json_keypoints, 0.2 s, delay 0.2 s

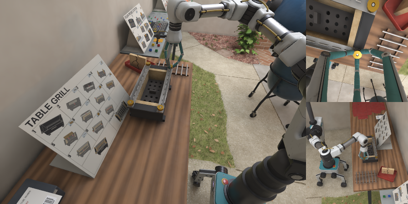R 601 -327 994, -1 0 -100, -11 -99 0, 20, tips 0 -16 198, 15 9 199, -14 8 199. Base. Camera 447 443 1462, 22 -68 -70, -94 -34 3
{"arm": {"points": [601.2, -327.2, 1114.0, 602.6, -307.2, 994.0, 598.4, -346.9, 994.0], "thumb": [0.0, -15.7, 197.9], "index": [14.9, 8.6, 198.9], "middle": [-13.9, 8.1, 198.7]}, "base": [0.0, 0.0, 0.000]}

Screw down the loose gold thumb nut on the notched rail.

{"arm": {"points": [601.7, -327.8, 1114.6, 608.4, -317.3, 994.6, 593.7, -337.6, 994.6], "thumb": [0.0, 1.3, 192.4], "index": [-12.6, -6.4, 186.9], "middle": [12.0, -3.8, 187.7]}, "base": [0.1, 0.0, 0.000]}
